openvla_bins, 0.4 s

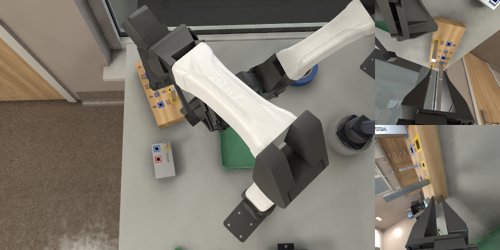R -4 -41 824, -76 45 48, 55 4 83, 17. L -52 -101 731, -16 -13 98, -93 35 -11, 28. Camera 812, -1 -29 -96

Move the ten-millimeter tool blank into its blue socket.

128 128 128 128 128 128 54 145 147 154 123 134 127 95
